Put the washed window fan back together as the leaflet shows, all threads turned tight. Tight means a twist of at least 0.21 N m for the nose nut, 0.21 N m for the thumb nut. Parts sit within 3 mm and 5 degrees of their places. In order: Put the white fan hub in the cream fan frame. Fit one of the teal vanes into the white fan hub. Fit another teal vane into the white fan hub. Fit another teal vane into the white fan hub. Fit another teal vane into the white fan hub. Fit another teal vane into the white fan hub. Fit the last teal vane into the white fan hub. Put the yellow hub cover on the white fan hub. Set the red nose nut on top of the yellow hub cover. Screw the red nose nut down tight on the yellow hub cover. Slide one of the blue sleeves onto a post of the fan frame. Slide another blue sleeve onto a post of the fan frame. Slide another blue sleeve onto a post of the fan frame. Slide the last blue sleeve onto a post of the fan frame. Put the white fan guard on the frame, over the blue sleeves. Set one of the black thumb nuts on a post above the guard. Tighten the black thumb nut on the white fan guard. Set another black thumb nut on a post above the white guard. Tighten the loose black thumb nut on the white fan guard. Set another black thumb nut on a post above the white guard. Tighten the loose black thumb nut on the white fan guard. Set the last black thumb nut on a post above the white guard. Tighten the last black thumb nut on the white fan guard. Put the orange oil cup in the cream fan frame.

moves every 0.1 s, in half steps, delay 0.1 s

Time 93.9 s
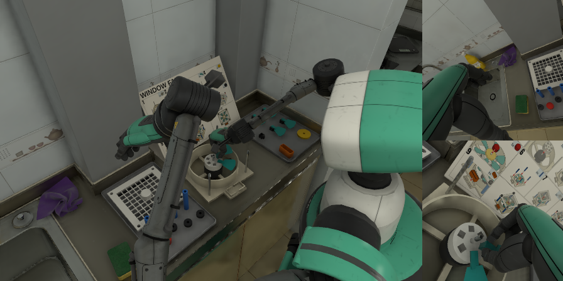C543 R509715461503599510437494578002t516534624i516557626m507545563r490543556l478542551e596640472 L474618361500600501587500450096t515512623i521394624m504394625r487393622l472396602e481623283

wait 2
R500500500
R502502499500502500500
R503502497500516500500
R505502494500530500500e469500495
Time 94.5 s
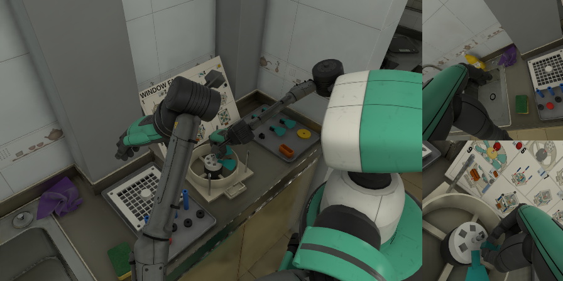C543 R509715461503599510439494579002t516534624i516557626m507545563r490543556l478542551e595641471 L474618361500600501587500450096t515512623i521394624m504394625r487393622l472396602e481623283

R505500494500536500500
R504498493500536500500
R504500493499536498500
R503500495501538498500
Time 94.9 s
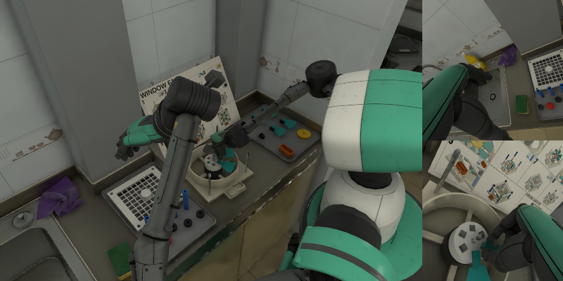C543 R510715460505599509461494592002t516534624i516557626m507545563r490543556l478542551e588641470 L474618361500600501587500450096t515512623i521394624m504394625r487393622l472396602e481623283

R502500493501538498500
R502500493499536498500e466504489
R502500493500536500500
R502500493500536500500
